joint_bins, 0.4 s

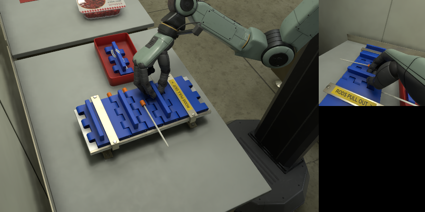R joints 37 14 104 38 -91 -10, 584 -170 100, 7 45 -89, 99 -14 1, 8, tips 19 42 148, 31 69 150, 8 69 149, -13 52 67. Torso joints 687. Camera 968 328 822, -39 -48 -78, -83 55 8

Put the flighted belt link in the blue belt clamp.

128 128 128 128 128 128 50 128 122 128 128 134 128 129 136 128 128 128 131 128
